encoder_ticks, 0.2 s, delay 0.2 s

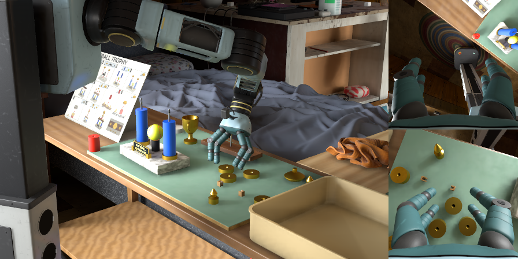R joints 53 66 -82 81 94 -91 -63, 338 -395 75, -51 12 -85, 23 97 0, 60, tips 19 -38 131, 19 38 131, -19 38 131, -19 -38 131. L joints 125 58 -98 109 -65 104 -37, 410 236 444, 0 0 -100, 0 -100 0, 112, tips 19 66 131, 19 -66 131, -19 -66 131, -19 66 131. Torso joints 777. Base. Camera -1089 -791 654, 90 31 -31, 32 -95 0
2657,2798,1118,2975,3117,1018,1331,60,19,-38,131,19,38,131,-19,38,131,-19,-38,131,3465,2710,937,3291,1304,3236,1627,112,19,66,131,19,-66,131,-19,-66,131,-19,66,131,777,0,0,2048

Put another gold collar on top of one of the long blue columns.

2650,2788,1115,2964,3114,1027,1328,60,19,-39,131,19,39,131,-19,37,131,-19,-37,131,3465,2710,937,3291,1304,3236,1627,112,19,66,131,19,-66,131,-19,-66,131,-19,66,131,777,0,0,2048
